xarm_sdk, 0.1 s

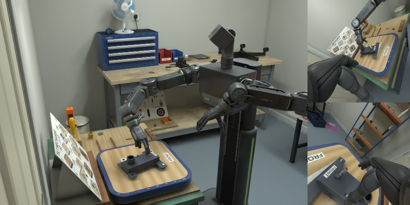R 598 -30 165, -2 1 -100, 4 100 1, 81, tips 13 -11 103, 20 89 104, 5 89 105, -9 34 55, -18 33 50. L 431 252 330, 0 0 -100, -71 70 0, 81, tips 13 10 103, 18 -89 104, 3 -90 105, -11 -90 102, -24 -88 86. Base. Camera 1275 1001 890, -55 -75 -36, -81 59 -1
right.set_servo_cartesian([597.7, -30.4, 165.4, 179.6, -1.1, 177.5])
right.set_gripper_position(850)
right.move_thumb(12.6, -10.8, 103.2)
right.move_index(20.2, 88.7, 104.5)
right.move_middle(5.2, 89.3, 105.5)
right.move_ring(-8.6, 33.9, 55.3)
right.move_little(-17.6, 32.9, 49.8)
left.set_servo_cartesian([430.8, 252.0, 330.1, 179.8, -0.1, -134.6])
left.set_gripper_position(850)
left.move_thumb(12.6, 10.3, 103.3)
left.move_index(17.7, -89.1, 104.2)
left.move_middle(3.3, -89.6, 105.2)
left.move_ring(-10.5, -90.1, 102.1)
left.move_little(-23.6, -87.9, 85.7)
base.move(0.0, 0.0, 0.0)

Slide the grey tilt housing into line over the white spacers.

right.set_servo_cartesian([598.1, -31.4, 159.3, 180.0, -0.9, 177.9])
right.move_thumb(12.4, -10.0, 103.3)
right.move_index(20.1, 88.2, 104.8)
right.move_middle(5.1, 88.7, 105.4)
right.move_ring(-8.7, 34.0, 54.5)
right.move_little(-17.3, 32.9, 49.9)
left.set_servo_cartesian([430.6, 251.9, 330.2, 179.8, -0.1, -134.6])
base.move(0.0, -0.1, 0.0)
